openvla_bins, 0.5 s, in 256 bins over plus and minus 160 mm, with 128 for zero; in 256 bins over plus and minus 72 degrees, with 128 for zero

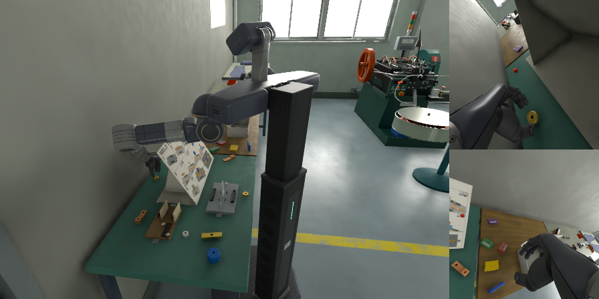R 100 -287 1505, 2 88 47, -69 -33 65, 35, tips 15 22 125, 23 72 126, 6 72 125, -10 40 66, -21 39 60. L -379 127 1382, 2 88 47, -15 47 -87, 41, tips 15 -19 124, 24 -74 125, 7 -75 125, -10 -40 66, -22 -39 60. Base. Camera 805, -2 -88 -47

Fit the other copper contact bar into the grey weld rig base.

129 128 127 128 128 128 93 128 128 128 128 128 128 128 128 128 128 128 128 128 128 128 127 129 128 128 128 128 109 128 128 128 128 128 128 128 128 128 128 128 128 128 128 128 128 128 128
